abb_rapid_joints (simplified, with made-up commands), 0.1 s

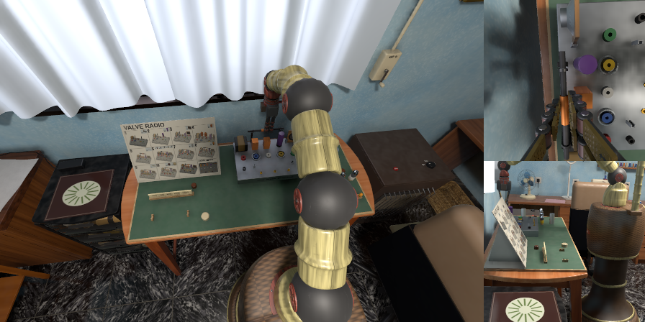R joints 10 43 21 59 0 57 -94, 767 -133 160, 0 -1 -100, -99 11 0, 13. Torso joints 263. Base. Camera 52 173 959, 56 -13 -82, -23 -97 0
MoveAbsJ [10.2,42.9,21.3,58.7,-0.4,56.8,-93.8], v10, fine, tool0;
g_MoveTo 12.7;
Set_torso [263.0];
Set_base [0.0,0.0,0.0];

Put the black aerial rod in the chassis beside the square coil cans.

MoveAbsJ [10.1,43.2,21.6,58.7,-0.5,56.0,-93.8], v40, fine, tool0;
g_MoveTo 0.3;
Set_base [0.2,0.0,0.0];
